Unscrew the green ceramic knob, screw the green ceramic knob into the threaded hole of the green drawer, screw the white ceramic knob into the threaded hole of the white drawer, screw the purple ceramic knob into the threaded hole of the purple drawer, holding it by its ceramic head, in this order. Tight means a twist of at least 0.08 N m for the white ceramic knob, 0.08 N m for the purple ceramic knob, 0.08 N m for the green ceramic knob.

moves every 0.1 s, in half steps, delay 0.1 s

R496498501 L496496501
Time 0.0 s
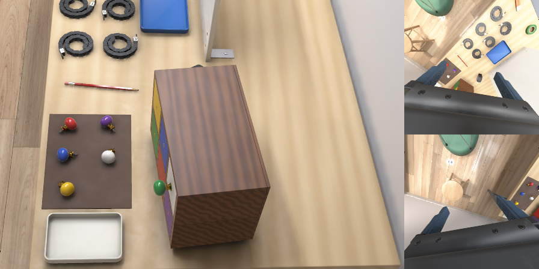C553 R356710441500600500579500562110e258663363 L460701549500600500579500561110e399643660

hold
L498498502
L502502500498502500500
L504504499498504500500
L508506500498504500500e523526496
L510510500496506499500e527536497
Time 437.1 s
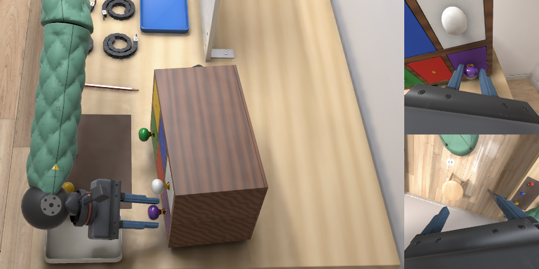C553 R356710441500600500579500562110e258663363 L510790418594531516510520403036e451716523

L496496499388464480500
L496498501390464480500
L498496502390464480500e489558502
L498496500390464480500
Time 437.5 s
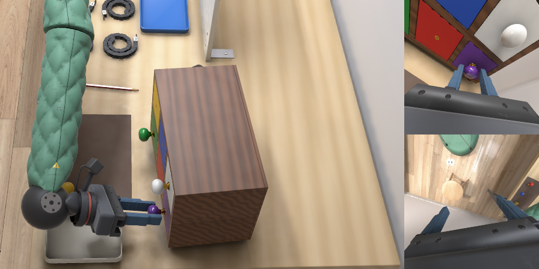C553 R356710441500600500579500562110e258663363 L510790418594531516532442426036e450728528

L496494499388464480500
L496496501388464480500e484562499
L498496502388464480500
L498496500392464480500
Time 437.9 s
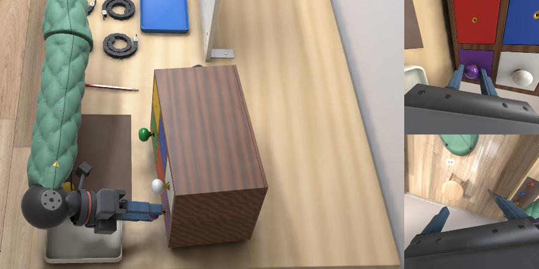C553 R356710441500600500579500562110e258663363 L510790418594531516531405502036e448739532

L496498499413472485500e482548490
L496496499443482491489
L498494500490496498500
L496496501532510504500
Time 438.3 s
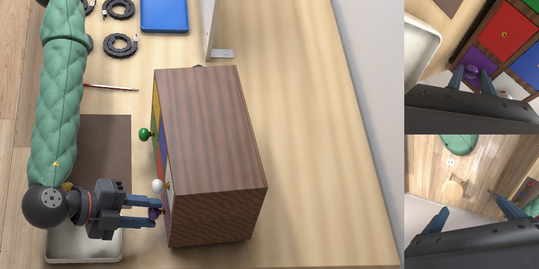C553 R356710441500600500579500562110e258663363 L510790418594531516522413544028e447745533

L496496499571524510500
L496496499599534516500e507456473
L498494500610538520500
L498494500613538518500
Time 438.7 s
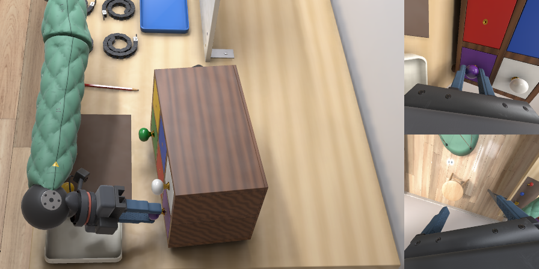C553 R356710441500600500579500562110e258663363 L509790418594532516534409479028e449736531

L498494500613538517500e503452466
L498494500615538517500
L498492500613538518500
L498492500613538518500e497452463
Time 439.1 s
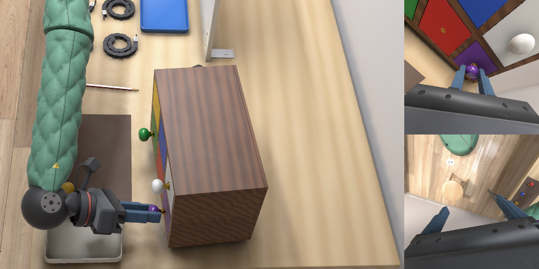C553 R356710441500600500579500562110e258663363 L509790418594531516528462412029e451725527

L500492500613538518500e496454460
L502492500611538518500e494456460
L502492498611538518500e492458460
L500492498611538518500e489456453
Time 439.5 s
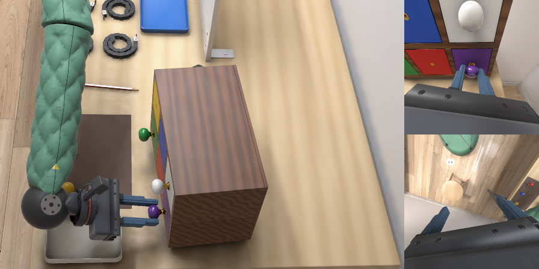C553 R356710441500600500579500562110e258663363 L510790418594531517502542409029e451713522

L498494498615540519500
L498494498614540521500
L498494498614538521500
L496494497611536518500e482462447
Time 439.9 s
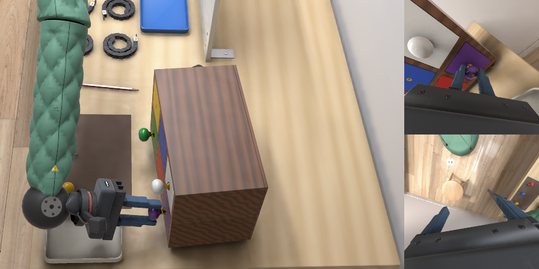C553 R356710441500600500579500562110e258663363 L510790418594531516477590463028e450705517

L496494497611538518500
L496494497602536518500
L496494497565522511500
L498494500524508503500
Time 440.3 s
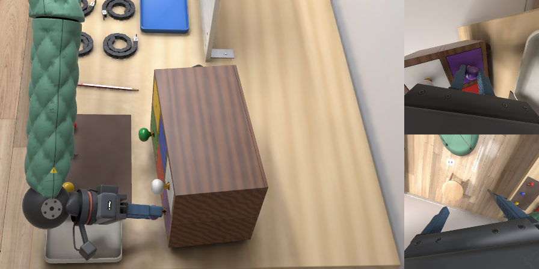C553 R356710441500600500579500562110e258663363 L510790418594531516465583543028e446694509

hold
hold
L496494499455486491508
L496494497407470484500e506552509
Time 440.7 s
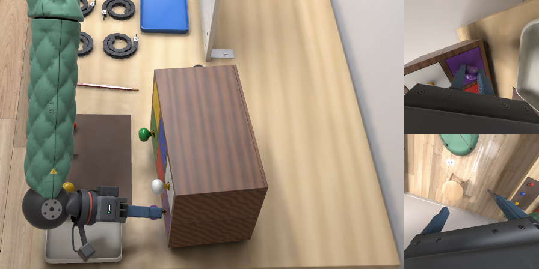C553 R356710441500600500579500562110e258663363 L510790418594531516465587534029e447695510

L498494500388464480500
L498494502390464480500
L497496504388464480500
L498496502386464479500e502562511
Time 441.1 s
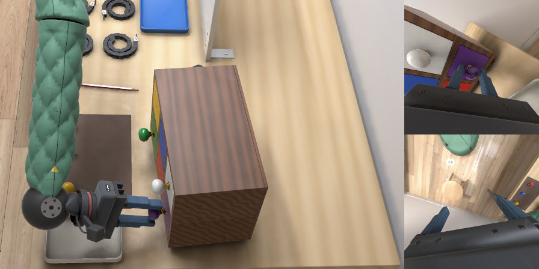C553 R356710441500600500579500562110e258663363 L510790417594531516480584450036e450705518

L498498502388464480500
L496496499390464480500
L498498502387462482500
L498496502389464482500e495562505
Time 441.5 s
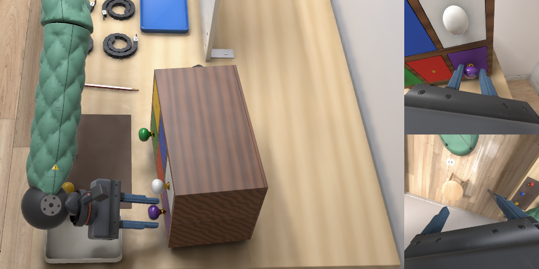C553 R356710441500600500579500562110e258663363 L510790418594531516506530405036e451713522

L498496502388464480500
L498496502390462480500
L498498502388462480500e487564502
L496496499390464480500
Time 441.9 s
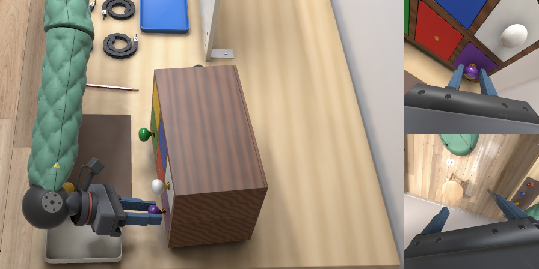C553 R356710441500600500579500562110e258663363 L510790418594531516533442425036e450728528

L496496499388464480500
L496496501390464480500e484560499
L498496502388462480500
L498494500394464481500
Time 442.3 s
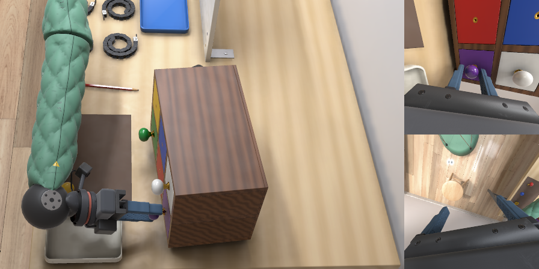C553 R356710441500600500579500562110e258663363 L510790418594531516531405502036e448739532

L496498499413472485500e483546495
L496496499445484489489
L498494500491498496500
L496496501532510504500
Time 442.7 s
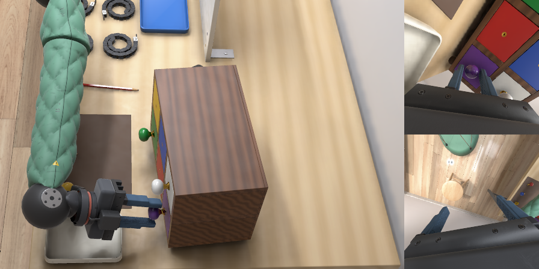C553 R356710441500600500579500562110e258663363 L510790418594531516522413544036e447745533

L498494500571522512500
L498494500598532518500e506456471
L498496500606536519500
L498494502611536518500
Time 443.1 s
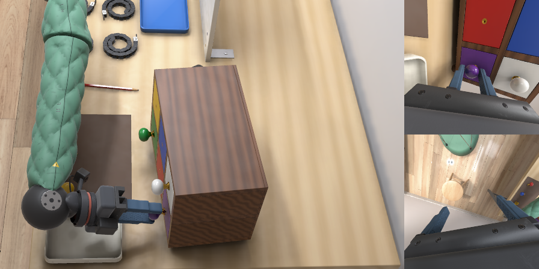C553 R356710441500600500579500562110e258663363 L510790417594531516534409478028e449736531

L498494502611536518500e503452466
L498494502611536518500
L498492500613538518500
L500492500615538519500e497454463
